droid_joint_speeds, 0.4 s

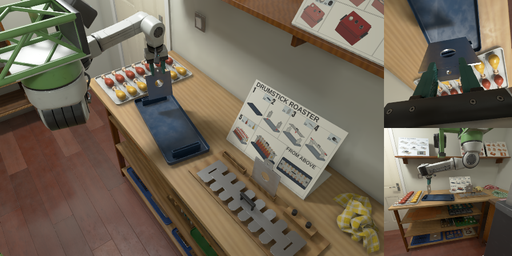R joints -71 78 79 73 -69 -92 -69, 832 331 1128, 9 12 -99, -94 35 -4, 40. Torso joints 592. Base. Camera 191 -699 1905, 46 56 -68, 77 -63 0

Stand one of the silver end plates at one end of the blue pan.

[-0.01, -0.02, -0.03, -0.38, 0.04, 0.14, 0.13, 0.67, -0.002, 0.000, 0.000, 0.000]
